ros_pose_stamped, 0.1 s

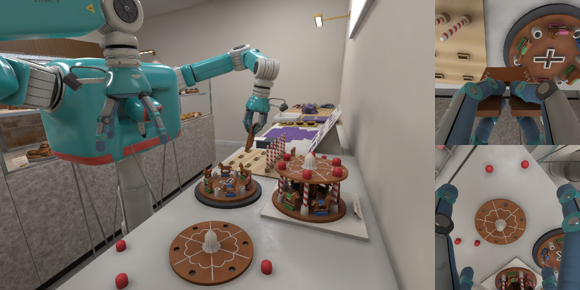R 334 -246 1136, 0 -1 -100, 0 100 -1, 126, tips 0 -73 123, 72 0 123, 0 72 123, -72 0 123. L 428 208 1060, -23 5 -97, 67 -71 -19, 12, tips 0 13 123, 12 0 123, 0 -12 123, -12 0 123. Base. Camera 671 -536 1224, -45 85 -27, 89 45 -5
right_pose: {position: {x: 0.3342, y: -0.2458, z: 1.1364}, orientation: {x: 0.000, y: 1.000, z: -0.003, w: 0.001}}
right_gripper: {position: 0.1261}
right_thumb: {thumb_x: 0.0000, thumb_y: -0.0726, thumb_z: 0.1232}
right_index: {index_x: 0.0724, index_y: 0.0000, index_z: 0.1233}
right_middle: {middle_x: 0.0000, middle_y: 0.0724, middle_z: 0.1233}
right_ring: {ring_x: -0.0724, ring_y: 0.0000, ring_z: 0.1233}
left_pose: {position: {x: 0.4279, y: 0.2077, z: 1.0598}, orientation: {x: -0.920, y: -0.373, z: 0.098, w: 0.065}}
left_gripper: {position: 0.0116}
left_thumb: {thumb_x: 0.0000, thumb_y: 0.0127, thumb_z: 0.1227}
left_index: {index_x: 0.0120, index_y: 0.0000, index_z: 0.1234}
left_middle: {middle_x: 0.0000, middle_y: -0.0123, middle_z: 0.1228}
left_ring: {ring_x: -0.0119, ring_y: 0.0000, ring_z: 0.1231}
base: {forward: 0.0000, left: 0.0000, turn_left: 0.000}

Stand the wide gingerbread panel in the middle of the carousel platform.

right_pose: {position: {x: 0.3343, y: -0.2459, z: 1.1363}, orientation: {x: 0.000, y: 1.000, z: -0.003, w: 0.001}}
left_pose: {position: {x: 0.4060, y: 0.1603, z: 1.0456}, orientation: {x: -0.915, y: -0.380, z: 0.115, w: 0.075}}
left_gripper: {position: 0.0000}
left_thumb: {thumb_x: 0.0000, thumb_y: 0.0074, thumb_z: 0.1199}
left_index: {index_x: 0.0027, index_y: 0.0000, index_z: 0.1189}
left_middle: {middle_x: 0.0000, middle_y: -0.0043, middle_z: 0.1185}
left_ring: {ring_x: -0.0020, ring_y: 0.0000, ring_z: 0.1185}
base: {forward: 0.0002, left: 0.0000, turn_left: 0.000}
